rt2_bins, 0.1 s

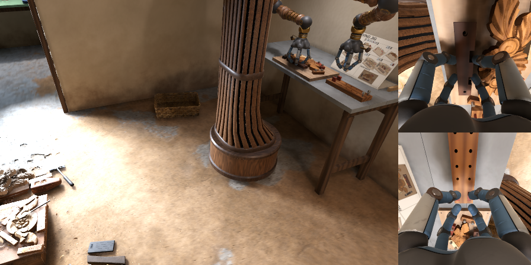R 447 -367 143, 0 0 -100, -71 70 0, 33, tips 0 -26 179, 26 0 178, 0 26 179, -26 0 179. L 371 -6 59, 0 0 -100, 71 71 0, 55, tips 0 38 179, 37 -1 178, 1 -37 177, -37 0 178. Base. Camera -1059 -1568 808, 31 75 -58, 93 -37 1

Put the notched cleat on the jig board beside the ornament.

0 128 128 128 128 128 128 212 128 128 128 128 128 128 128 128 128 128 128 128 128 127 126 128 128 128 203 128 128 128 128 128 128 128 128 128 128 128 128 128 128 128
